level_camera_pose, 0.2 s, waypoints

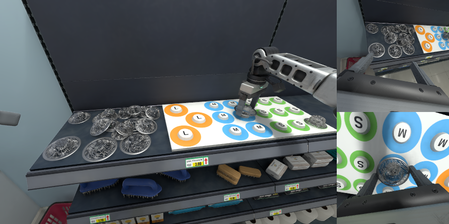R 327 307 499, 1 100 3, -84 2 -55, 87. L -308 134 192, 23 70 67, 97 -9 -23, 103. Base. Head -10 33. Camera 1372, 0 54 84, 100 0 0
R582577375501600503416502445087 L423533298523570567597491477103 B500500500 E500500

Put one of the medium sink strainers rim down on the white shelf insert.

R582582375501600502416502445080 L423533298523570567597490477103 B499500500
